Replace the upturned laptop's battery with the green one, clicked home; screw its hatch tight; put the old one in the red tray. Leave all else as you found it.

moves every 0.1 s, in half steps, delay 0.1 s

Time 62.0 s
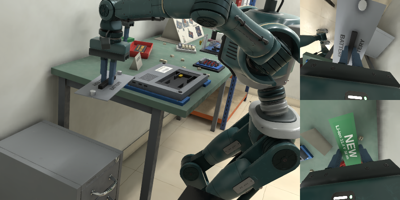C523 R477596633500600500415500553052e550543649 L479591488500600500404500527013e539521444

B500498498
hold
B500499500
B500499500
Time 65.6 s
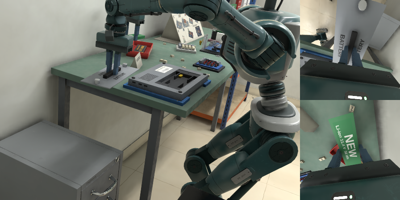C523 R488596656500600500419500558052e563543667 L480591511500600500406500534013e537521464

B499495496
B499495496
B499495497
B499495496
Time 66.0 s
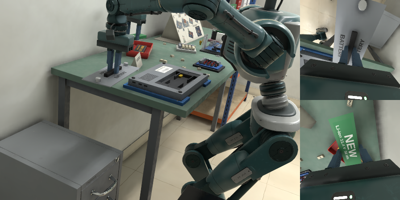C523 R490596660500600500420500559052e565543669 L481591515500600500406500535013e536521467

B499494496
B499494496
B499494496
B499494496
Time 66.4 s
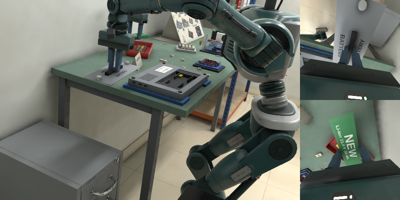C523 R492596664500600500420500560052e567543672 L481591519500600500407500536013e536521470

B499495496
B499495496
B499495496
B499494497
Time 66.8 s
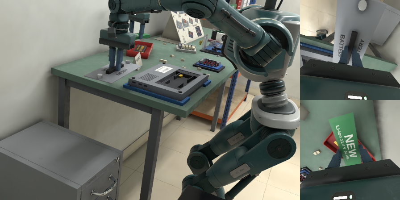C523 R494596667500600500421500561052e569543675 L482591523500600500407500537013e536521473

B498495497
B498495496
B499495496
B500495497
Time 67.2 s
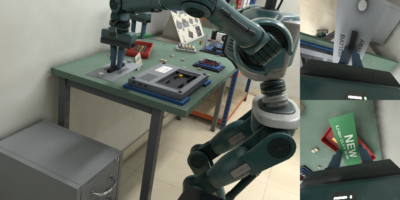C523 R497596670500600500422500562052e571543677 L482591526500600500408500538013e536521476

B499496497
B499496497
B499496497
B500496498
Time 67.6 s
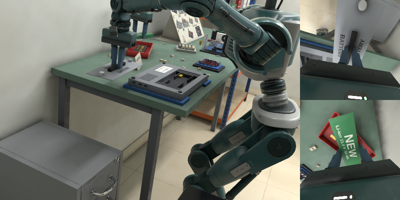C523 R498596673500600500422500563052e573543680 L483591529500600500408500539013e536521478

B499497498
B499497498
B499498498
B500498498
